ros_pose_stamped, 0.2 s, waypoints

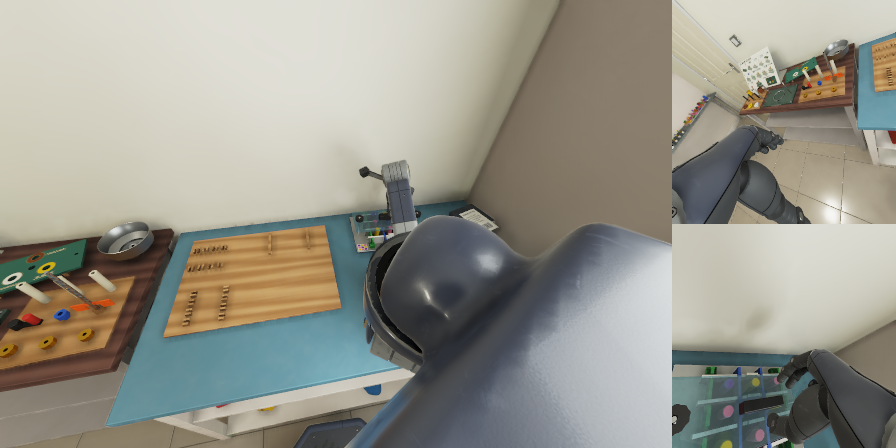R 335 -718 129, -1 -1 -100, 17 -99 1, 42, tips 15 18 124, 24 76 126, 6 76 125, -10 41 66, -21 40 59. L 354 394 374, 0 0 -100, -100 0 0, 96, tips 15 12 123, 21 -106 124, 4 -106 125, -13 -107 122, -28 -104 102. Base. Head -52 44. Camera 83 -65 693, 44 -57 -70, -79 -62 0
right_pose: {position: {x: 0.3354, y: -0.7179, z: 0.1292}, orientation: {x: 0.996, y: 0.085, z: -0.005, w: 0.004}}
right_gripper: {position: 0.0421}
right_thumb: {thumb_x: 0.0148, thumb_y: 0.0184, thumb_z: 0.1242}
right_index: {index_x: 0.0241, index_y: 0.0756, index_z: 0.1257}
right_middle: {middle_x: 0.0058, middle_y: 0.0755, middle_z: 0.1253}
right_ring: {ring_x: -0.0101, ring_y: 0.0407, ring_z: 0.0660}
right_little: {little_x: -0.0212, little_y: 0.0395, little_z: 0.0591}
left_pose: {position: {x: 0.3544, y: 0.3937, z: 0.3739}, orientation: {x: 0.707, y: -0.707, z: -0.001, w: 0.001}}
left_gripper: {position: 0.0960}
left_thumb: {thumb_x: 0.0151, thumb_y: 0.0121, thumb_z: 0.1231}
left_index: {index_x: 0.0211, index_y: -0.1057, index_z: 0.1242}
left_middle: {middle_x: 0.0040, middle_y: -0.1062, middle_z: 0.1253}
left_ring: {ring_x: -0.0125, ring_y: -0.1069, ring_z: 0.1216}
left_little: {little_x: -0.0281, little_y: -0.1044, little_z: 0.1022}
base: {forward: 0.0000, left: 0.0000, turn_left: 0.000}
head: {pan: -0.906, tilt: 0.769}

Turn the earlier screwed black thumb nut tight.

right_pose: {position: {x: 0.3528, y: -0.7002, z: 0.1285}, orientation: {x: 0.987, y: 0.163, z: -0.001, w: 0.002}}
right_gripper: {position: 0.0418}
right_thumb: {thumb_x: 0.0150, thumb_y: 0.0187, thumb_z: 0.1242}
right_index: {index_x: 0.0245, index_y: 0.0760, index_z: 0.1256}
right_middle: {middle_x: 0.0055, middle_y: 0.0755, middle_z: 0.1253}
right_ring: {ring_x: -0.0102, ring_y: 0.0407, ring_z: 0.0654}
right_little: {little_x: -0.0208, little_y: 0.0395, little_z: 0.0591}
left_pose: {position: {x: 0.3541, y: 0.3934, z: 0.3740}, orientation: {x: 0.707, y: -0.708, z: 0.000, w: 0.001}}
